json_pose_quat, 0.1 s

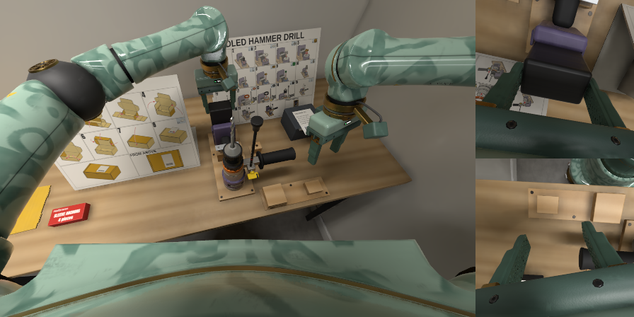R 346 -220 190, -21 -11 -97, -47 88 0, 65. L 542 51 164, -2 -1 -100, -22 98 -1, 72. Base. Camera 116 -1 554, 51 -1 -86, -1 -100 0
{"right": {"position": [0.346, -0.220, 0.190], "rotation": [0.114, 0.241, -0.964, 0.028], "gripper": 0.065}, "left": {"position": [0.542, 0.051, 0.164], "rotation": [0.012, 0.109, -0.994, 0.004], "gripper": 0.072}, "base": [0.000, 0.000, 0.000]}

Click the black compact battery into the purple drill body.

{"right": {"position": [0.346, -0.220, 0.191]}, "left": {"position": [0.541, 0.051, 0.139], "rotation": [0.018, 0.109, -0.994, 0.004], "gripper": 0.061}}
